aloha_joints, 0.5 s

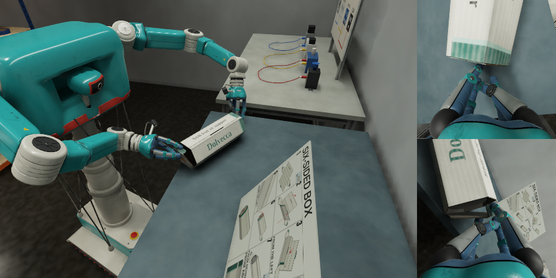R joints 72 21 -103 107 160 83 6, 471 32 880, 91 38 -18, 42 -86 28, 0, tips 0 20 112, 17 0 130, 0 24 131, -18 0 131. L joints 50 67 -53 81 -77 62 -127, 540 355 862, 21 -44 -87, -80 -59 11, 0, tips 0 -20 113, 18 0 131, 0 -24 131, -18 0 131. Torso joints 427. Base. Camera 909 -472 1430, -42 68 -60, 86 51 -2
[0.880, 1.170, -0.924, 1.413, -1.349, 1.077, -2.215, 0.00, 0.000, -0.020, 0.113, 0.018, 0.000, 0.131, 0.000, -0.024, 0.131, -0.018, 0.000, 0.131, 1.258, 0.365, -1.803, 1.872, 2.784, 1.446, 0.105, 0.00, 0.000, 0.020, 0.112, 0.017, 0.000, 0.130, 0.000, 0.024, 0.131, -0.018, 0.000, 0.131, 0.427, 0.000, 0.000, 0.000]

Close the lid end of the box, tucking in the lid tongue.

[0.881, 1.170, -0.924, 1.414, -1.349, 1.077, -2.214, 0.00, 0.000, -0.021, 0.112, 0.018, 0.000, 0.131, 0.000, -0.021, 0.130, -0.019, 0.000, 0.131, 1.192, 0.360, -1.733, 1.853, 2.749, 1.413, 0.086, 0.00, 0.000, 0.022, 0.110, 0.015, 0.000, 0.130, 0.000, 0.021, 0.130, -0.018, 0.000, 0.130, 0.427, 0.000, 0.000, 0.000]
